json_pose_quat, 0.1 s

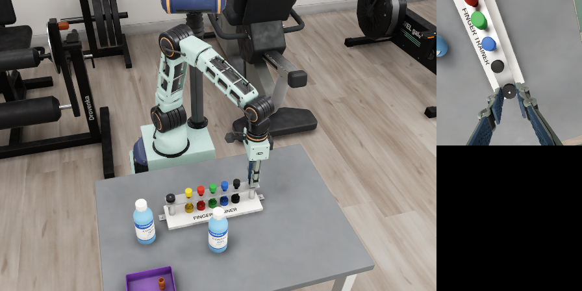R 407 212 1008, 0 0 -100, -100 9 0, 27. Base. Camera 1325 -162 2034, -72 20 -67, 26 97 1
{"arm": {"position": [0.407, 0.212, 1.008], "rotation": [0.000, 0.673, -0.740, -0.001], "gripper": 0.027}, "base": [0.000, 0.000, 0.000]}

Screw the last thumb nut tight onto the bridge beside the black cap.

{"arm": {"position": [0.408, 0.212, 1.008], "rotation": [0.000, 0.488, -0.873, -0.001], "gripper": 0.017}}
